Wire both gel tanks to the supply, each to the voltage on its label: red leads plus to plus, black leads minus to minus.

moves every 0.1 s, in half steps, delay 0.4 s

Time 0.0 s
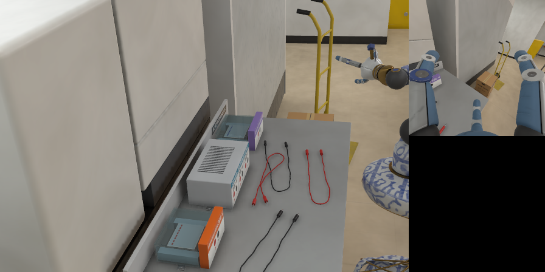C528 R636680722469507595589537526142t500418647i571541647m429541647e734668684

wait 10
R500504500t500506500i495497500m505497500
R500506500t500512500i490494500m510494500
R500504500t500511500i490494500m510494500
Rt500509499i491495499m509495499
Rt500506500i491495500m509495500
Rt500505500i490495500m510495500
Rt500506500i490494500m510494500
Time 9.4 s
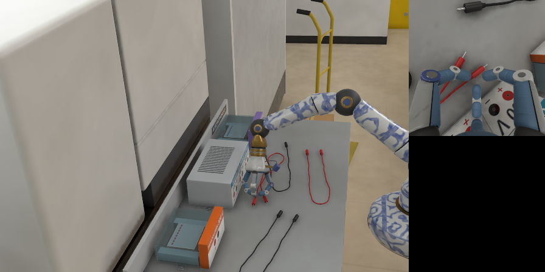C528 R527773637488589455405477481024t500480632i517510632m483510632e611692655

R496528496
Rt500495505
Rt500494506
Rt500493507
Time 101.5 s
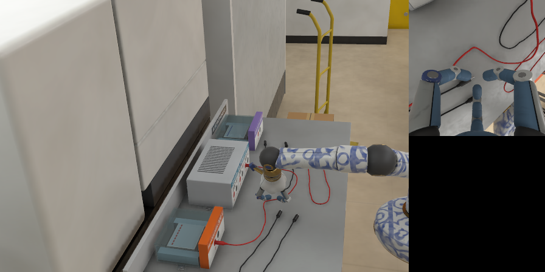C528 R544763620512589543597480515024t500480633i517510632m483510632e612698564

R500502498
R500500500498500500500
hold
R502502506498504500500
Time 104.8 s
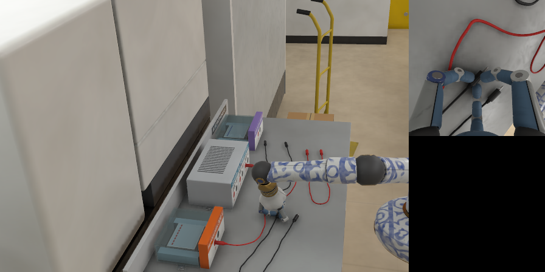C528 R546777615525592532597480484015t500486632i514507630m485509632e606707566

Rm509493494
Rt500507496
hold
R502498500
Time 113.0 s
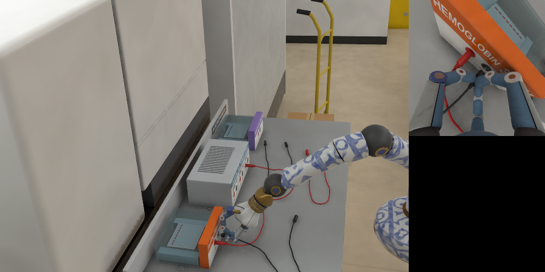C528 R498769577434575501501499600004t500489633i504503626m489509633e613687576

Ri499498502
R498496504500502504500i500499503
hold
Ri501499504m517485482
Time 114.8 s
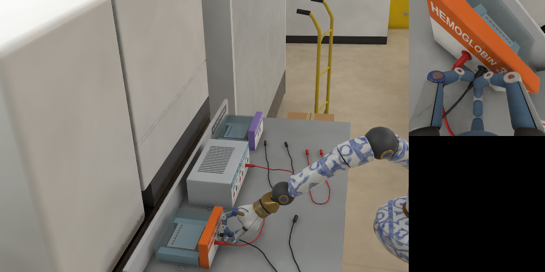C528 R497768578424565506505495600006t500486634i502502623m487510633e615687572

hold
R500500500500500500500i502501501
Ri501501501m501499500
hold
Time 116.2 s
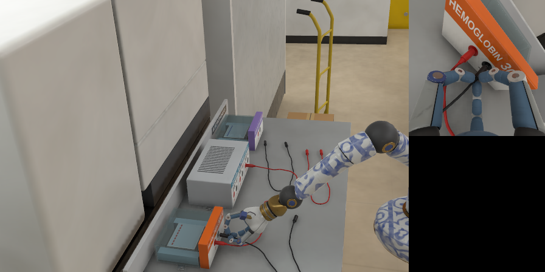C528 R500769577419559504496488599008t500488632i511506633m490506632e616684575

R492498503t500503497i495497498m506497496
R490498503
R488498503
R484498505500500500500
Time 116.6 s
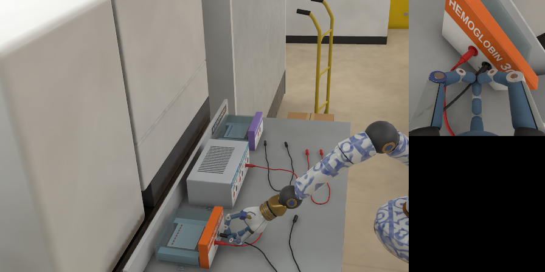C528 R500768577419559504496488599005t500489633i508505631m490505633e616684575

R482498505
R480498507
R476500506
R473500508
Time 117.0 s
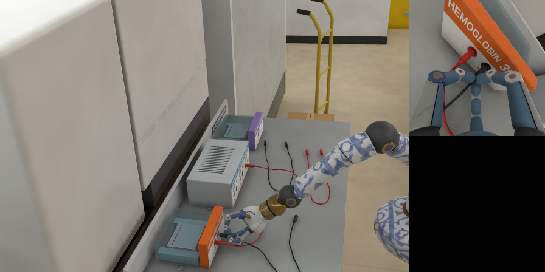C528 R499768577420559504496488599005t500488633i507504630m489504633e616684575

R473500508
R477504509
Rt500507497m510494494
Rt500508496m510493493
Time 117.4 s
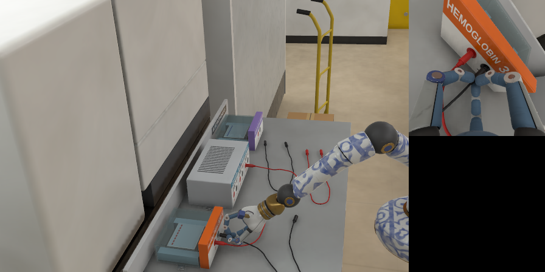C528 R498768577420560504496488599006t500487632i504503629m486505633e615684575

hold
Rt500506496i499500501m508493494
R496502504t500502499m503498498
R498502502t500499500i501500500m499500500
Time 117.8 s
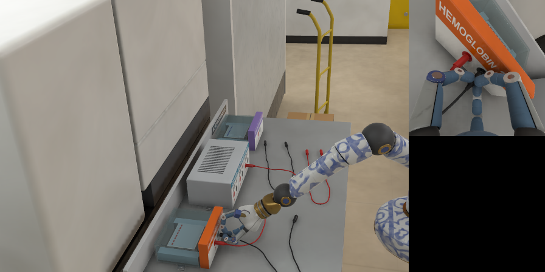C528 R496768578420559504496488599005t500487633i503502627m488508634e614686576

R500502502t500498500i501501500m499501500
R500500500t500498500i502501500m498501500
R502500500t500497500i503502500m497501500
R508500499t500496500i503502500m497502500
R518504495t500496500
R527506492
R520504495t500501500i505503503m500500499
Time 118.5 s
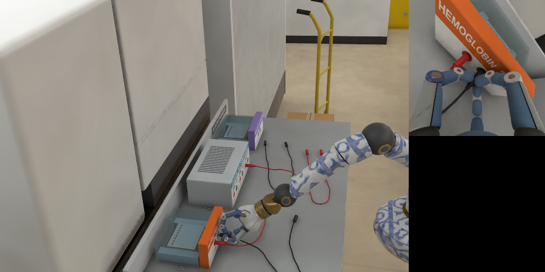C528 R496768578420559504496488599008t500485633i504503627m487508634e614685576

Ri506503504m500499499
Ri506503504m501499499
hold
hold
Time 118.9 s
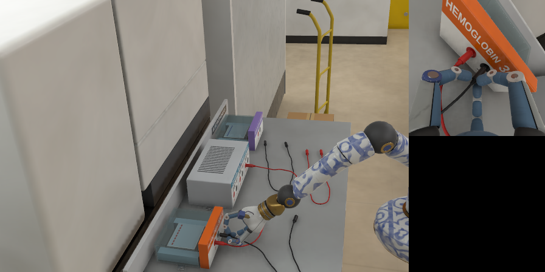C528 R499768577419559504496488599014t500481633i507504627m484510634e616684575

Ri502501501
Ri501501501
hold
Rt500504499i498499500m503498499
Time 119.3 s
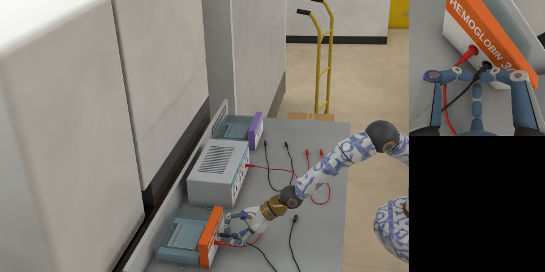C528 R500769577419559504496488599018t500483633i513508632m485509633e617683575

Rt500506499i496498500m505497499
R498498500t500505500
R496498500t500504500i496498500m504497500
Rt500504500i496497500m504497500
R498500502t500504500i500499500m504497500
Rt500503498i495497497m505497497
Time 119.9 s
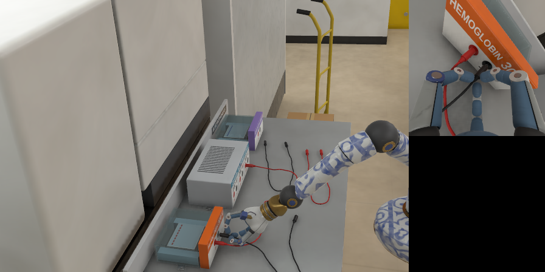C528 R500769577419559504496488599011t500487632i512507632m488507632e617683575

R496500502t500504497i494496496m506497495
Rt500505497i493496496m507496495
R494500502t500506497i493496496m508496495
Rt500506496i493496496m509495494
hold
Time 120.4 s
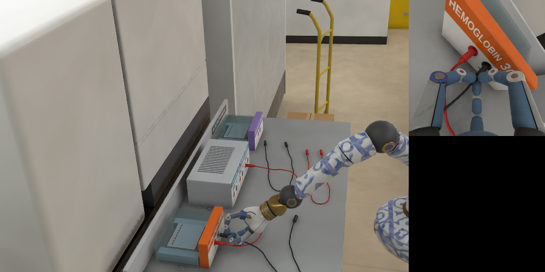C528 R500768577419559504496488599005t500490633i510505632m491505633e616684575

Rt500507495i493496496m510495493
Rt500508495m511494493
Ri494497496m511494492
Rt500509494m512493491
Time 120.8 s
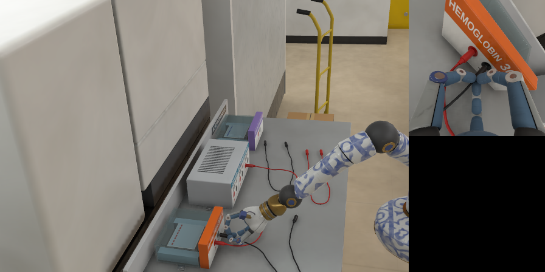C528 R500768577420559504496488599004t500489633i507504631m490505633e616684575

Ri493496495
Rt500510493i492496494m513492490
Ri492495494m514492489
hold
Rt500512492i491495493m515491488
Ri490494492m516491487
hold
Rt500513491i489494491m517490486
Rt500514490i489493490m518490485
Ri488493490m519489484
hold
Rt500515488i487492488m520488482
hold
Rt500516488i486492487m521488481
R488500505
R484500507t500517487i485491486m522487479
R479498509500502500500
R475498510t500518486i484491485m523487478
R471498510t500518485i484490484m524486477
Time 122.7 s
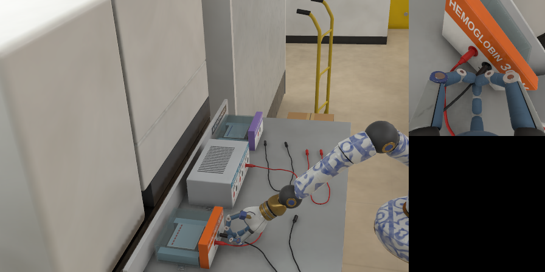C528 R500768577420559504496488599001t500490633i504502629m491506633e616684575

R469500512
R465500512t500516489i487492489m521488482
R463500512t500514491i490494492m519490486
R465502512t500512493i493496495m516491489
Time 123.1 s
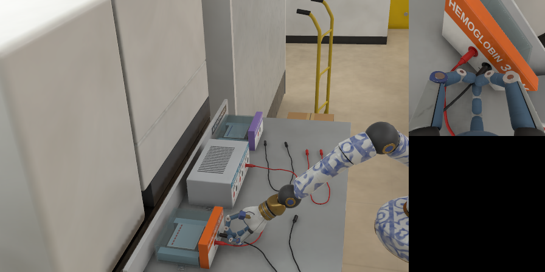C528 R499768577420560504496488599001t500490633i503502629m490506633e616684574

Rt500511494i494496497m515492491
Rt500508496i498498499m511494494
Rt500505498i501500502m508496497
R471504510m508497497
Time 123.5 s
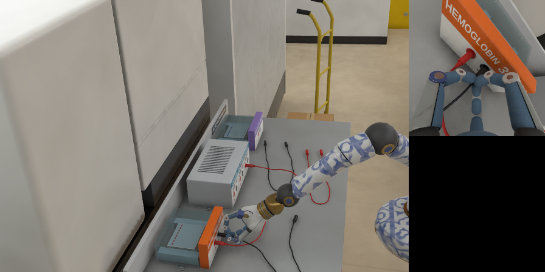C528 R498768577420560504496488599001t500489632i503502628m489505632e615685575

R484504507t500502499i504502503m505499499
R498502506t500496500i510505504m499502500
R506496502498500500500t500492501i513507504m495504501
R516486499498498494500t500492501i513508504m493505501
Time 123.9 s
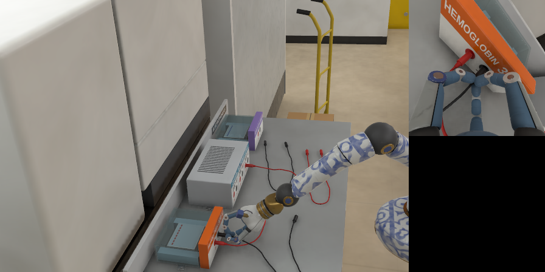C528 R498768577420560504496488599003t500488632i503502628m488505632e615685575

R535472492501496486500i508505502
R549462487502496476500i503502501m498502500
R557464490502502466500
R558470498504514462500
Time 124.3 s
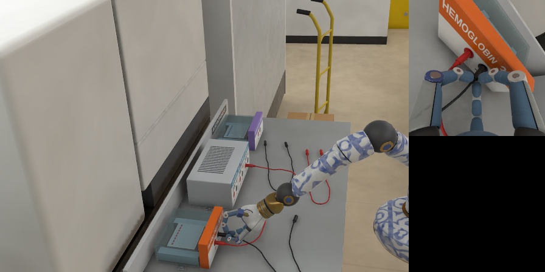C528 R499767578421561504496489599015t500483632i512507632m487507632e616684576

R555486512504532472500
R549500523503548484500
R544504527505556488500
R542502527505558490500
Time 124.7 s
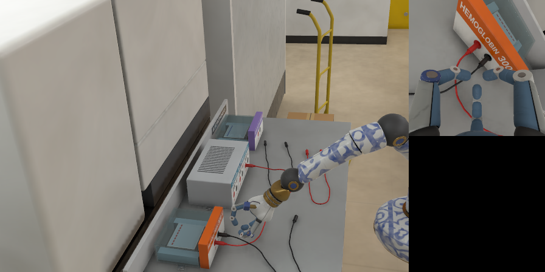C528 R510760576434575504494489599024t500480633i517510633m483510633e624678573

R542502527503558492500
R540502527503556492500
R541502525503556492500
R539502525501556492500
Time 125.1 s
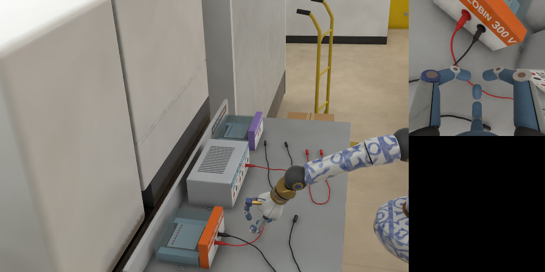C528 R521760581450582526528486595024t500479633i517510633m483510633e630682559

R539500525495554490500
R538500527489554489500
R540504529487554491500
R542508529487552491500
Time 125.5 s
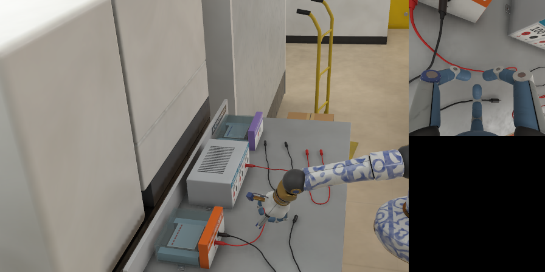C528 R531760587469584544563484576024t500479633i517510633m483510633e630691550

R544512527491552491500
R546516531496554494500
R546524529503550492500
R544530527507540492500
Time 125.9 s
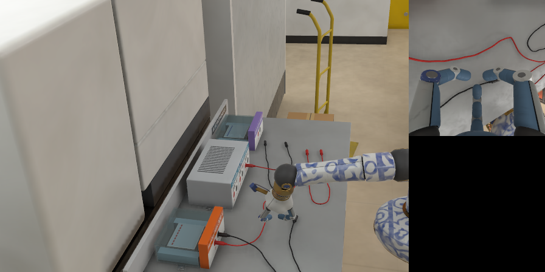C528 R541761593493589544587484546024t500479633i517510633m483510633e626694552

R537530522506530494500
R529528518504520494500
R515516509502510496500
hold
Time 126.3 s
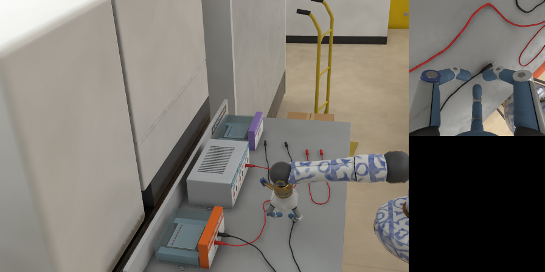C528 R552765599514590541597480510024t500479633i517510633m483510633e622697553

hold
hold
R498478496
R497454490498500500500
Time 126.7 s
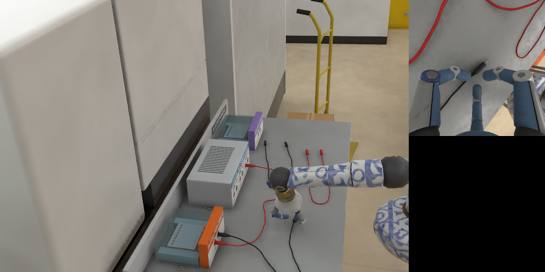C528 R557770602522588542597477497024t500479633i517510633m483510633e620700552

R495436486
R493428484
R495440486
R497456490498500500500
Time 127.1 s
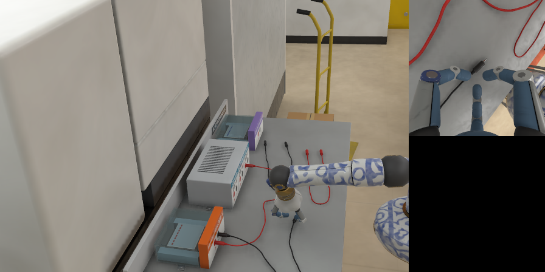C528 R557767601522588541597477497024t500479633i517510633m483510633e620700553

R498476496
hold
hold
hold
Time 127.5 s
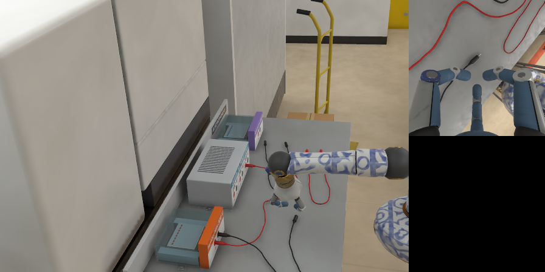C528 R555753597522589541597477497024t500479633i517510633m483510633e622695555

R504522504500498500500
R505546510500494500500
R507562512502490498500
R509568513502490498500
R509560513500492500500
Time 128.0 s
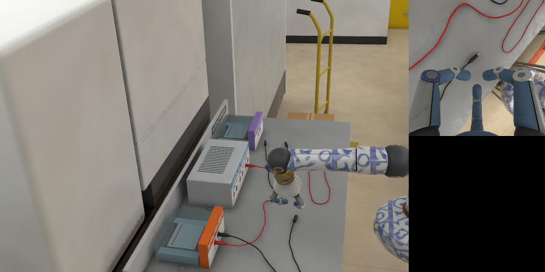C528 R555751597522589540597477497024t500479633i517510633m483510633e622694556

R505542510500494502500
R504522504
hold
hold
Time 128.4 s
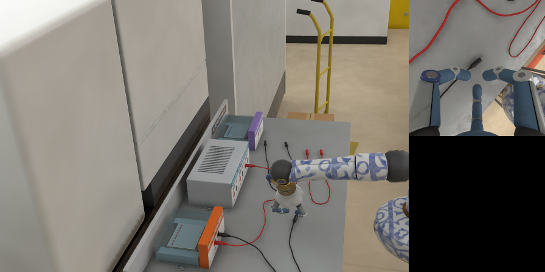C528 R557764600521588542597476503024t500479633i517510633m483510633e622697553

hold
hold
R498478496
R495454492
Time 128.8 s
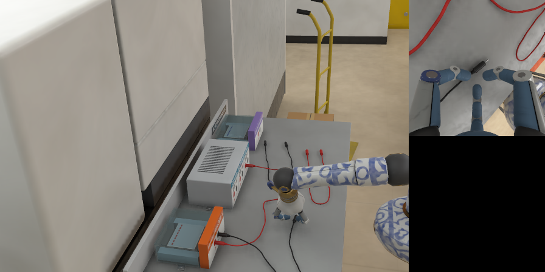C528 R558770601519588543597477506024t500479633i517510633m483510633e623698552

R495436486498498500500
R495430486
R495440488
R495456492
R498478496
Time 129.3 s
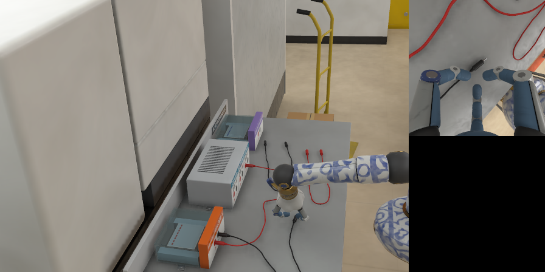C528 R557765600519589543597477506024t500479633i517510633m483510633e623696552

R500492500
hold
hold
R502524504
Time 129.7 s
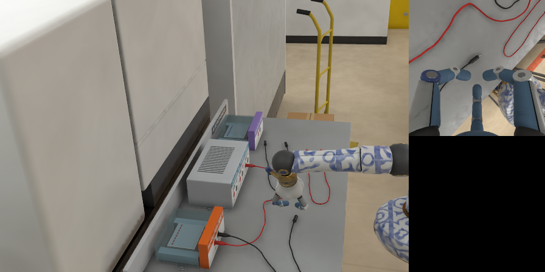C528 R556752597518589542597477507024t500479633i517510633m483510633e624692555

R503548510
R505562514e497524484
R507568516
R507558512
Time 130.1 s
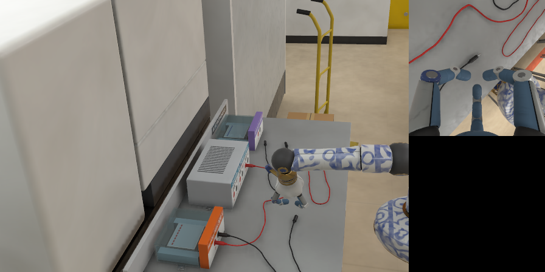C528 R556751597518589542597477507024t500479633i517510633m483510633e624692555

R505542510
R502524506
hold
hold
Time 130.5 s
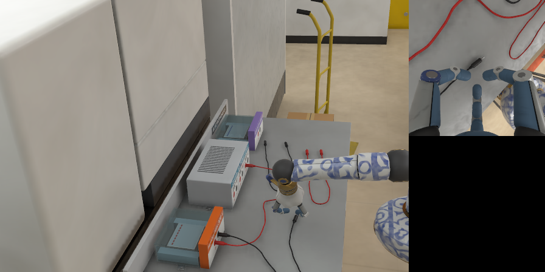C528 R557762599519589542597477506024t500479633i517510633m483510633e623696552

R502498500
R500494500
R498476496502500500500
R497456490
